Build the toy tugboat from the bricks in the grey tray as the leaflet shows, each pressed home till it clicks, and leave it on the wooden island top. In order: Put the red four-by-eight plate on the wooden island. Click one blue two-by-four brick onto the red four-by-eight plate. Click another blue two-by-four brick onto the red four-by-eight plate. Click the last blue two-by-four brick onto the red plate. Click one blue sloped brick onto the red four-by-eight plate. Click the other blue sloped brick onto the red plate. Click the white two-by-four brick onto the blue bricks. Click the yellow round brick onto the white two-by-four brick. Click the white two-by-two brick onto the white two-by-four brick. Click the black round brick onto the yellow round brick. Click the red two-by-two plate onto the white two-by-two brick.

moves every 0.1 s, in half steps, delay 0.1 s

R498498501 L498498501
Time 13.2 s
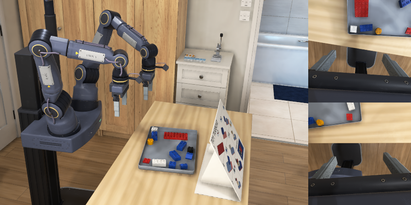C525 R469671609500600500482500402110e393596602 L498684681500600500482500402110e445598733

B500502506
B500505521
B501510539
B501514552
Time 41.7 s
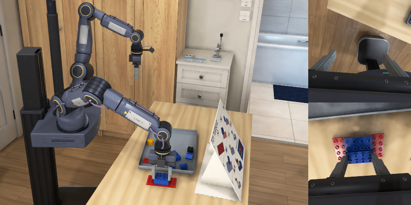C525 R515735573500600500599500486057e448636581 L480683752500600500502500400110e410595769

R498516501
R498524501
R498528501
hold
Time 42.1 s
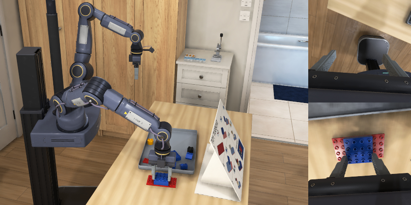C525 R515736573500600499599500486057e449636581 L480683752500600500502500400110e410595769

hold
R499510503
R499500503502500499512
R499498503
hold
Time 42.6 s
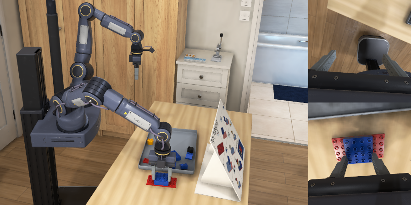C525 R515736573500600500599500486057e448636581 L481684752500600500502500400110e410595769

R496498501500500500500
hold
hold
R499494503500502500500
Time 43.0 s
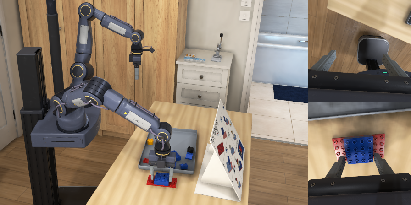C525 R515736573500600500599500486069e448636581 L481683752500600500502500400110e410595769

R501478508500508500500
R504464520500514500507
R513462542500526500500
R520474563500534500500
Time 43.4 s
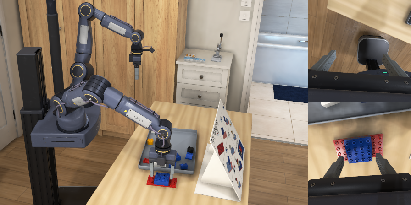C525 R515732575500600500598500480076e448634582 L481683752500600500502500400110e410595769

R523486572500538500500
R522494575500538500500
R524498576500540500500
R525498578500540500500e531500532
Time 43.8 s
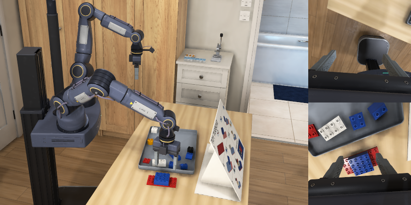C525 R520729589500600500589500455076e453630589 L481683752500600500502500400110e410595769

R524498576500540500500
R522498577500540500500
R524500576500540500500
R524502574500538500500
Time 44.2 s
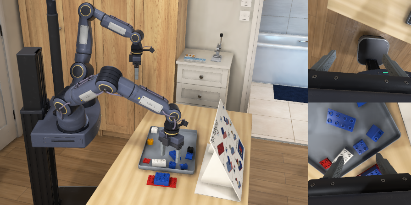C525 R526729605500600500572500431076e459630596 L481683752500600500502500400110e410595769

R524504574502538499500
R522508569500536500500
R516514551500530500500
R509518535500522500500
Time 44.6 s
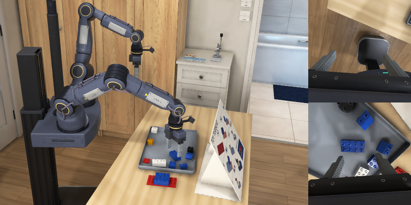C525 R531730620500600500551500414076e466631605 L481683752500600500502500400110e410595769

R502512514499512498500
hold
hold
hold
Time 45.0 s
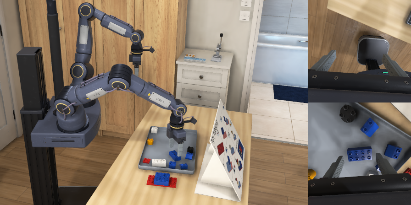C525 R533733625500600499541499409076e469632608 L481683752500600500502500400110e410595769

R497506499
R497516499
R498522501
R500522500
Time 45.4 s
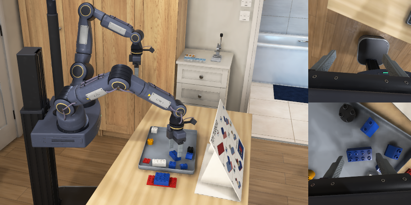C525 R532735625500600499541500409076e469633608 L480683752500600500502500400110e410595769

R500520500
R497514499
R498506501
hold
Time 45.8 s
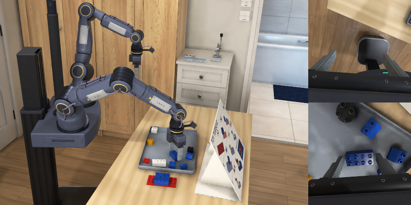C525 R533739625500600500541500409076e471635608 L481683752500600500502500400110e410595769

hold
R498498501502500499460
R498498501502500499460
R497498499500500500460
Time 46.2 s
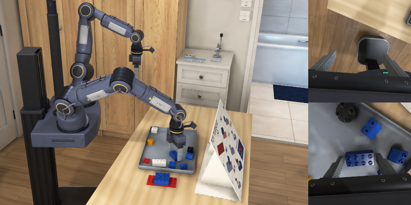C525 R533739625500600500541500409075e471635608 L481683752500600500502500400110e410595769

R498498501500500500460
R498498501500500500490
R498498501500500500490
R498494501500500500490
R500478500
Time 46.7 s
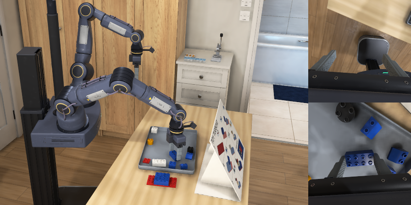C525 R533739625500600500541500409062e471635608 L481683752500600500502500400110e410595769

R499460496
R497446476500510500500
R492446450500520500500
R490460421500528500500e471486467
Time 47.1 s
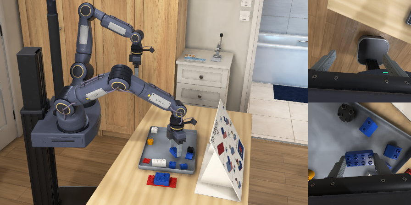C525 R533733623500600500539500408062e468631607 L481683752500600500502500400110e410595769

R488482403500530500500
R489494392500532500500
R489498394500534500500
R490500396498534501500
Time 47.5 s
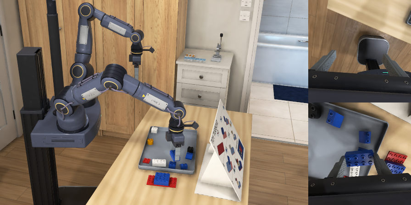C525 R531727604500600500519500402062e462630600 L480683752500600500502500400110e410595769

R489502401498530501500
R489506413500526500500
R490510428499524498500
R492514450499518498500
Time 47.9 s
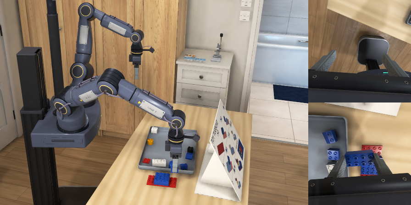C525 R529728583500600500496500400062e460633594 L481683752500600500502500400110e410595769

R497516471500512500500
R498512488
hold
hold
